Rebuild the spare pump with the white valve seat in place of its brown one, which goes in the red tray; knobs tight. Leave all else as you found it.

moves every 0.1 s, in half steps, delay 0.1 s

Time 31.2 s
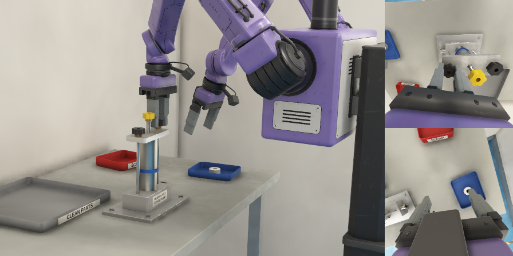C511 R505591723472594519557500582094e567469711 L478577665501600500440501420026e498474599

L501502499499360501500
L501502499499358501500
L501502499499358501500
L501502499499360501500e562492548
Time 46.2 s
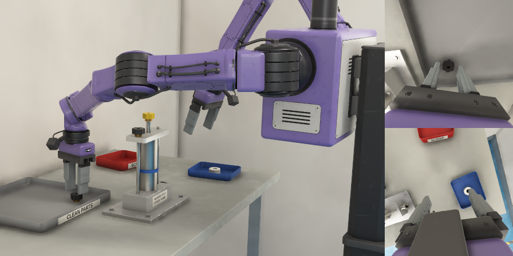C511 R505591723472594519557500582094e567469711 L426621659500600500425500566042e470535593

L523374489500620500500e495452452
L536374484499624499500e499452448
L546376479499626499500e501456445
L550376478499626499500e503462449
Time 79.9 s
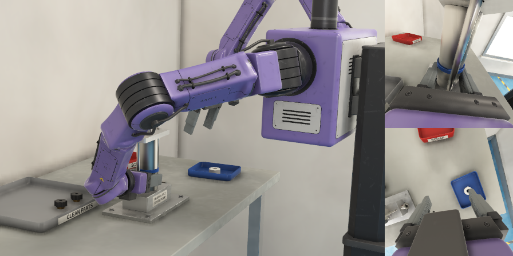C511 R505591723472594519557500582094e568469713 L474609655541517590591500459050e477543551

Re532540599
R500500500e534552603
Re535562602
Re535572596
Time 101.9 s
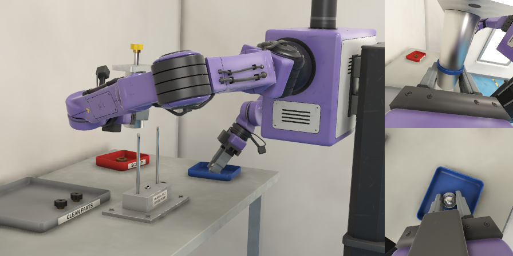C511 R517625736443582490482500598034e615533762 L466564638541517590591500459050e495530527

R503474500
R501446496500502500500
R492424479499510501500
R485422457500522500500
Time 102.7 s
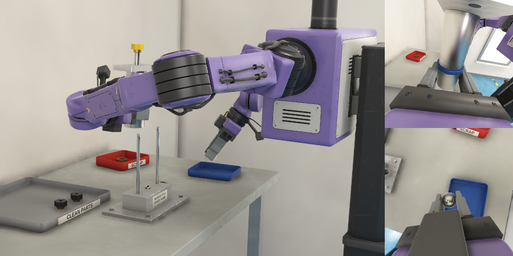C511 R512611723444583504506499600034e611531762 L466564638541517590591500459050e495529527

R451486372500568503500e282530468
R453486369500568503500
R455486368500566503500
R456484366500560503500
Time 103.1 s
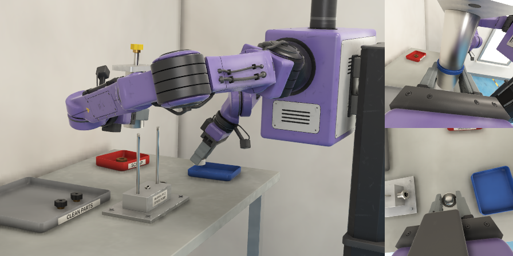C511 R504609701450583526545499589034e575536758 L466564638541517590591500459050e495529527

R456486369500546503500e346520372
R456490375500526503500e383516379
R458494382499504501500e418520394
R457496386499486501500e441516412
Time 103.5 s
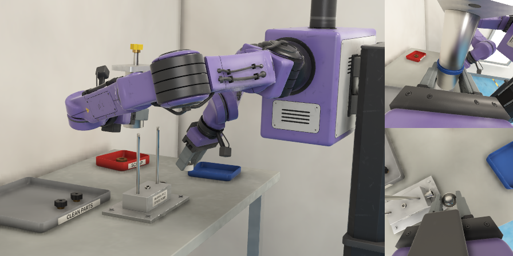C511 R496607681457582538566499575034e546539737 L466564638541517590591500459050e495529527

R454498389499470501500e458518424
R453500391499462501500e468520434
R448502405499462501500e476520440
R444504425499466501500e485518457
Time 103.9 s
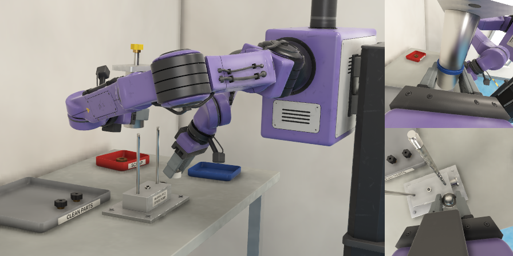C511 R487607658452582531553500584034e536542721 L466564638541517590591500459050e495529527

R441506461499474501500e492512474
R439508493e496510486
R444508514e500506497
R453508522e501506501
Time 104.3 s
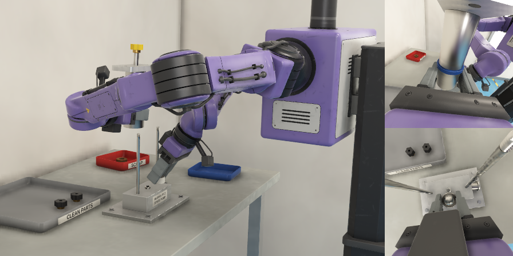C511 R476609651448582524542500591034e534545715 L466564638541517590591500459050e495529527

R470506519
R485502511
hold
hold
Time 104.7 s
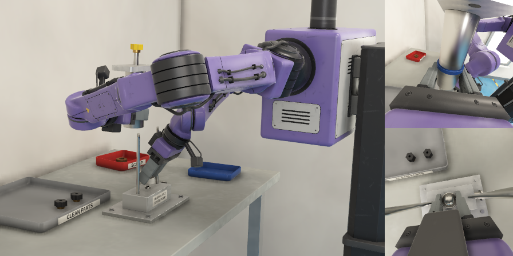C511 R471610654448582523541500591034e534546715 L466564638541517590591500459050e495529527

hold
R504500501501500501500
R506502500
R506504500
R504506498
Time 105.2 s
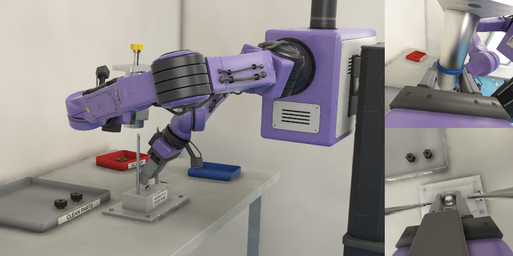C511 R471610654448582524541500591034e534546715 L466564638541517590591500459050e495529527

R503510500
R503512500
R503512500
R503510500
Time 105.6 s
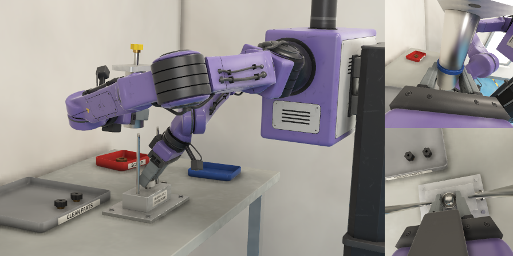C511 R471612654448582524541500591034e534546715 L466564638541517590591500459050e495529527

R503506500
hold
R503500500
hold
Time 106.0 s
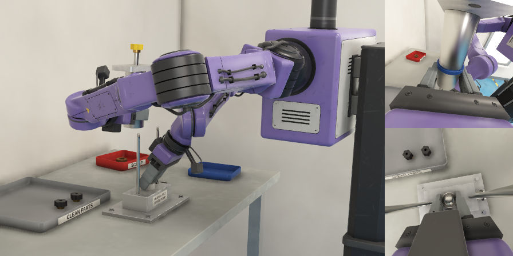C511 R471614654448582524541500591034e534547714 L466564638541517590591500459050e495529527

hold
R503500500500500500516
hold
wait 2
R512492495
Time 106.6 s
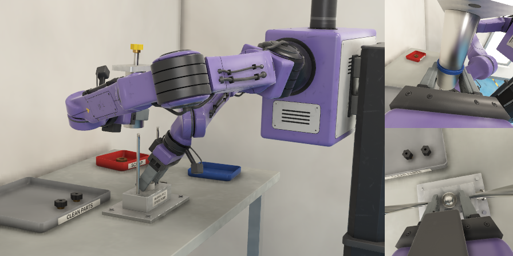C511 R471614654448582524541500591050e534547714 L466564638541517590591500459050e495529527

R532482488e502498504
R553472483500502500500e500492506 L509494514
R569466486500506500500e500488508 L520494537
R574470516500516500500e506484524 L535494566
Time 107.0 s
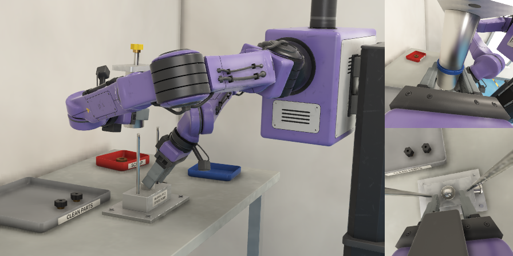C511 R475612652448582524541500591050e534547715 L466564638541517590591500459050e494529527

R574478564500530500500e515480546 L544494585
R570486608500542500500e528478568 L543514581
R565490634500548500500e538474580 L530550556e464508540
R559486641498542496500e553472593 L517582529e469522537
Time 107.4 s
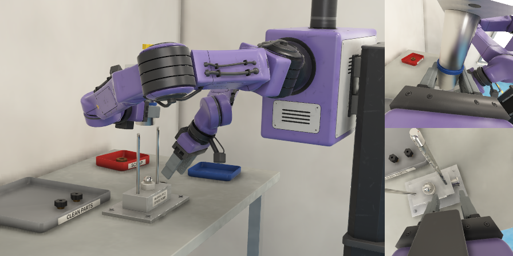C511 R489607663453582533557501582050e537543722 L473566653541517590591500459050e488527533

R553480639495530493500e572470605 L506600508e472530534
R543470638494514489500e594472614 L503604500e478532534
R537460638491500486500e618474614 L504604498e476536535
R531454639488488484540e636474606 L506596500e478536537
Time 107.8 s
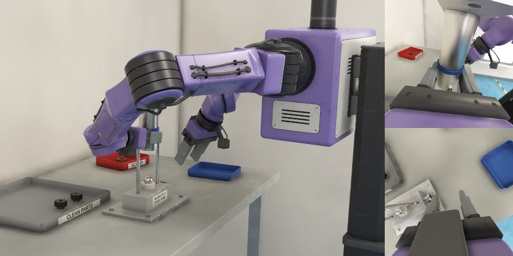C511 R497603687462585537569500572050e549539740 L473584655541517590591500459050e483531540

R529452636485482484540e647476591 L506582500e483532531
R527452626485482484532e638476570 L503564500e489528525
R523456612489482485500e619480547 L501550499e491528522
R519464590492486488500e588484528 L501532499
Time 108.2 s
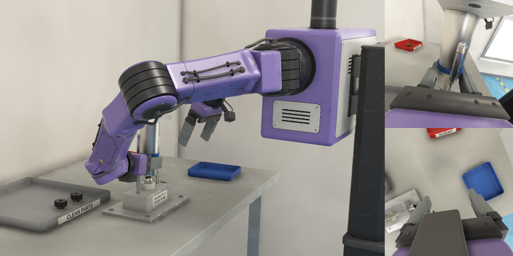C511 R502595711468591525562500579094e573534758 L474600655541517590591500459050e479537546

R513474566495488490500e565492518 L501514499
R508482542497494495500e536496508 L501502499
R505490521e516496503
hold
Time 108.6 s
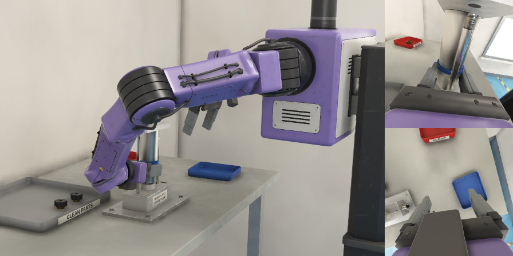C511 R504591722471594520556500583094e587532762 L474603655541517590591500459050e479540547

R503498500500500500500
hold
R503500500
hold
L503494500
L503490500505500497500
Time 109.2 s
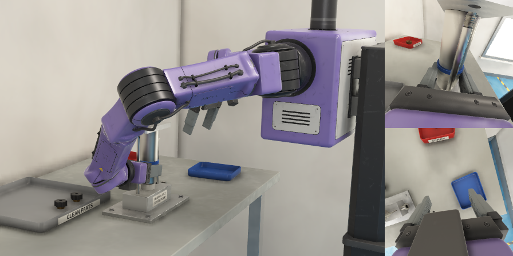C511 R504591723471594520556500583094e587532762 L474603655541517590591500459050e479540547

L503488500507500495500
L503488500508500494500
L503488500508502497500
hold
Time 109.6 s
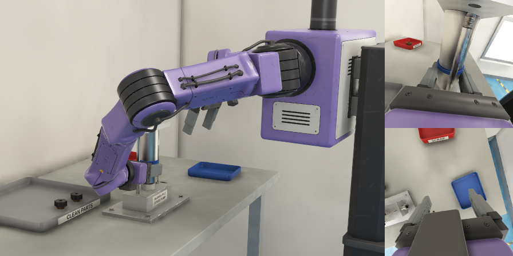C511 R504591723471594520556500583094e587532762 L474603655541514590591499459050e479541547

L503492500503500500500
hold
hold
hold
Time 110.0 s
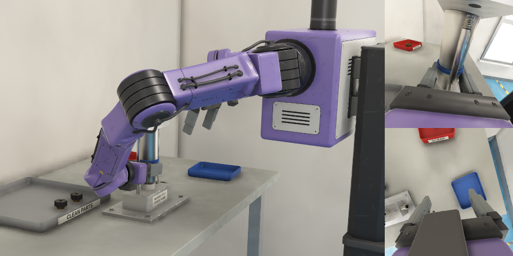C511 R504591723471594520556500583094e587532762 L474602655541512590591499459050e479541547

hold
L501496499503502500500
L500498500
hold
L501496501501500499500
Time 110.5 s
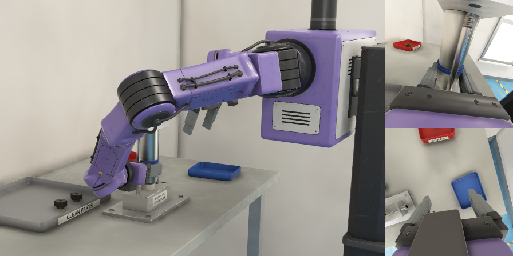C511 R504591723471594520556500583094e587532762 L474603655542512590591500458050e479541548

hold
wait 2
L504498498
L504504498
L503508500
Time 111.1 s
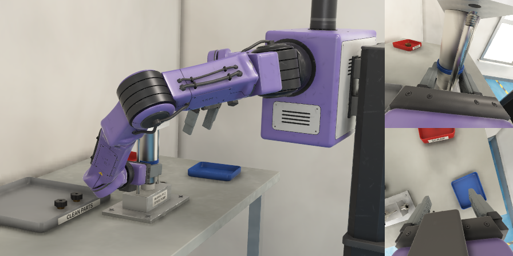C511 R504591723471594520556500583094e587532762 L474603655542512590591499458050e478542548

L503510500
L501510499
L503514500
L503510500
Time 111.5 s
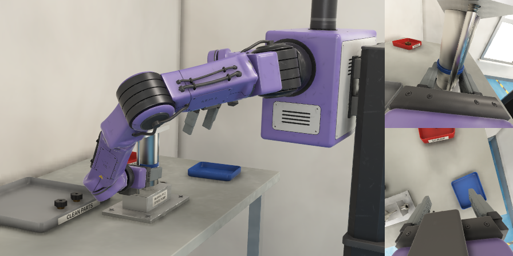C511 R504591723471594520556500583094e587532762 L474605655542512590591500458050e478543549

L503508500
L503504500
L503502500
hold
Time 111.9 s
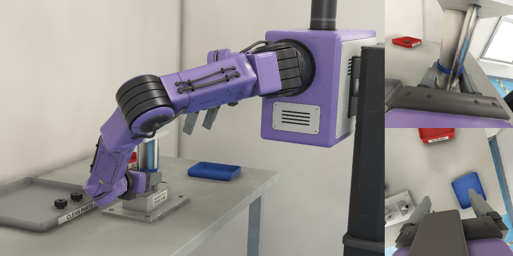C511 R504591723471594520556500583094e587532762 L474608655542512590591500458050e478544550

hold
hold
L503502500501500499516
L503500500
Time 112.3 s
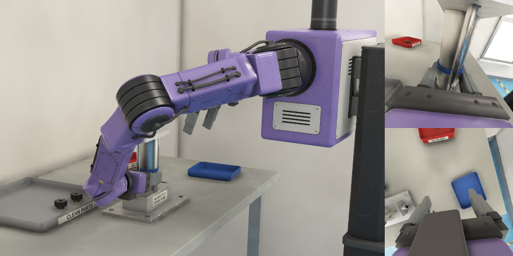C511 R504591723471594520556500583094e587532762 L474608655542512590591500458050e478544550

hold
hold
hold
L500500500
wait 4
L497500500
hold
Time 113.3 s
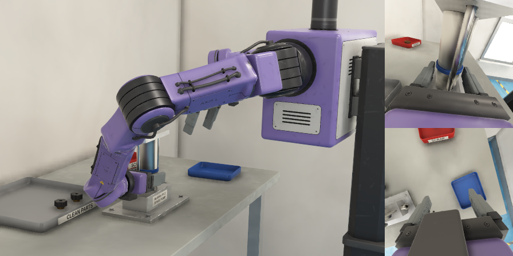C511 R504591723471594520556500583094e587532762 L474608655542511590591499458066e478545551

hold
hold
L489498477499500501500
L478494453496500502500
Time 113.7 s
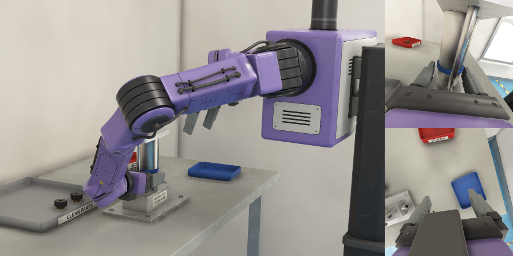C511 R504591723471594520556500583094e587532762 L474608655542511590591499458066e478545551

L468492428495500503500
L462488417495500503500
L456488412492500503500
L445482418486498506500
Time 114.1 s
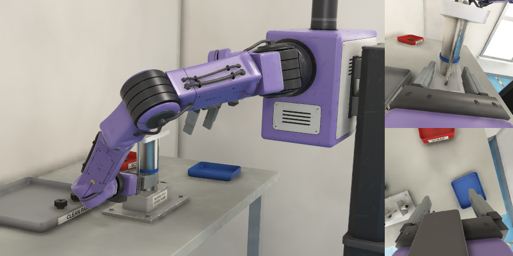C511 R504591723471594520556500583094e587532762 L468607642541515590591500458066e480541545

L424476437472500513500
L400472461459500519476
L385482488439502529500
L379500509423500535500
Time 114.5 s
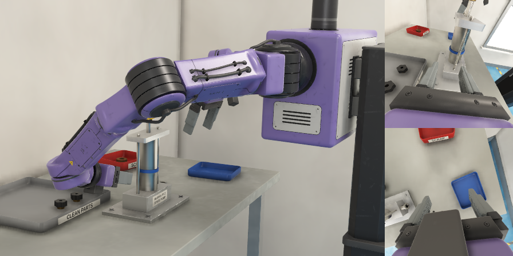C511 R504591723471594520556500583094e587532762 L457603632540530587591499458051e483535540

L385520529412500542500e451422593
L394536537406500545500e449420626
L403544542405500546500
L407546540406500548500
